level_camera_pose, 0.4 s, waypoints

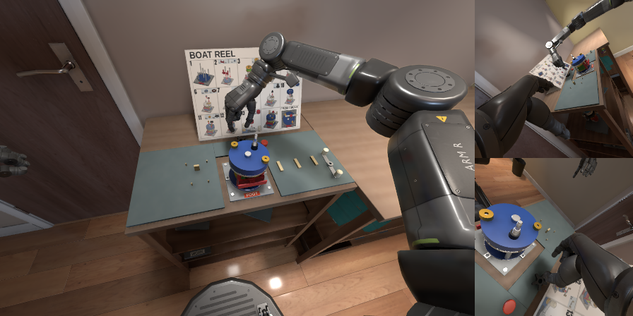R 19 347 433, 0 100 -1, -89 -1 -46, 22, tips 15 20 124, 15 71 126, 6 44 74, -10 40 66, -21 39 59. L -405 274 145, 40 87 31, -68 50 -53, 96, tips 15 12 123, 21 -106 124, 4 -106 125, -13 -107 122, -28 -104 102. Base. Head -13 40. Camera 460, 3 76 65, 100 -4 0
R505587358500600499411499454022t500500500i500500500m500500500r500500500l500500500 L399568286540587531432550447096t500500500i500500500m500500500r500500500l500500500 B500500500 E500500

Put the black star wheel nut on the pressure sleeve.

R507600368500600500400500500018t500504499i500499500m500500499r501500500 L399568286539587531432550447096 E499500
